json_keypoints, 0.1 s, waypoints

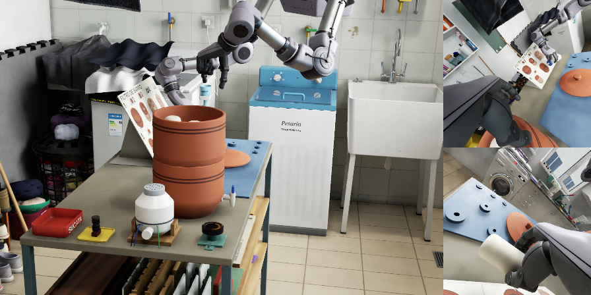R 442 -231 108, 15 6 -99, -54 84 -3, 43, tips 15 18 124, 23 75 125, 5 75 125, -12 43 56, -28 40 51. L 540 281 384, 4 -7 -100, -43 90 -8, 40, tips 15 -8 124, 24 -84 126, 5 -43 74, -11 -40 66, -27 -37 60. Base. Camera 1310 2031 754, -40 -87 -29, -91 41 2
{"right": {"points": [424.7, -238.6, 226.4, 459.2, -257.6, 108.8, 425.3, -204.9, 107.1], "thumb": [14.8, 17.6, 124.4], "index": [23.0, 75.2, 125.2], "middle": [5.0, 75.4, 125.2], "ring": [-11.7, 42.6, 55.9], "little": [-27.7, 40.1, 51.1]}, "left": {"points": [534.5, 289.6, 503.4, 526.6, 308.5, 381.4, 552.6, 254.3, 386.2], "thumb": [14.8, -8.3, 124.3], "index": [23.9, -84.2, 125.5], "middle": [5.0, -43.0, 73.7], "ring": [-11.3, -39.8, 65.6], "little": [-27.0, -37.3, 59.6]}, "base": [0.0, 0.0, 0.000]}

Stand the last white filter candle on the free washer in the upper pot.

{"right": {"points": [477.5, -217.6, 271.8, 495.6, -212.5, 150.8, 488.6, -165.3, 161.6], "thumb": [19.0, 55.8, 111.3], "index": [21.0, 55.2, 120.2], "middle": [5.0, 54.4, 118.2], "ring": [-11.6, 41.9, 55.6], "little": [-27.5, 40.3, 50.9]}, "left": {"points": [554.2, 241.1, 509.6, 545.7, 261.3, 387.8, 572.1, 207.2, 391.9], "thumb": [14.3, -8.4, 124.3], "index": [23.6, -84.4, 125.5], "middle": [5.0, -43.3, 72.9], "ring": [-11.5, -40.0, 65.2]}, "base": [0.3, 0.3, 0.000]}
